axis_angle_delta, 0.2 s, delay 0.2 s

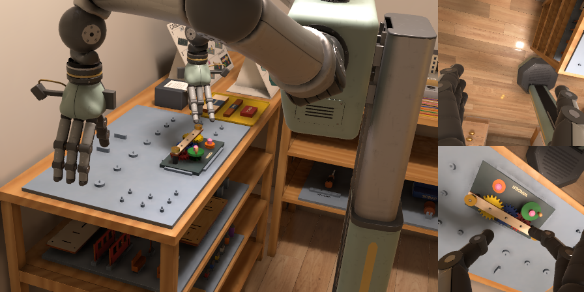R 410 -279 166, 0 1 -100, -48 88 1, 50, tips 0 -35 145, 23 103 129, 0 33 147, -23 98 133. L 447 392 326, 0 0 -100, 0 -100 0, 126, tips 0 76 145, 23 -74 147, 0 -74 147, -23 -74 147. Base. Camera 48 1259 806, 16 -89 -43, -98 -21 6

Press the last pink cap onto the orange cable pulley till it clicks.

done
